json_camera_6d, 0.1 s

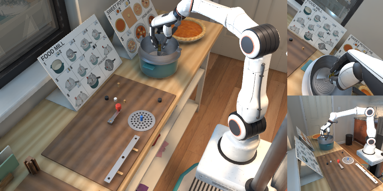R 83 -261 1466, -1 70 71, -88 -34 33, 10, tips 21 50 176, 34 81 179, 9 82 178, -14 61 79, -31 59 72. Camera 999, -1 -71 -70
{"arm": {"position": [0.083, -0.261, 1.466], "rotation": [-0.475, 0.623, -0.622, -0.880, -0.343, 0.329], "gripper": 0.010, "thumb": [0.021, 0.050, 0.176], "index": [0.034, 0.081, 0.179], "middle": [0.009, 0.082, 0.178], "ring": [-0.014, 0.061, 0.079], "little": [-0.031, 0.059, 0.072]}}

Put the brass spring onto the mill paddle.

{"arm": {"position": [0.083, -0.261, 1.466], "rotation": [-0.475, 0.623, -0.622, -0.880, -0.343, 0.329], "gripper": 0.013, "thumb": [0.021, 0.048, 0.176], "index": [0.034, 0.082, 0.178], "middle": [0.009, 0.084, 0.178], "ring": [-0.014, 0.061, 0.079], "little": [-0.030, 0.059, 0.072]}}
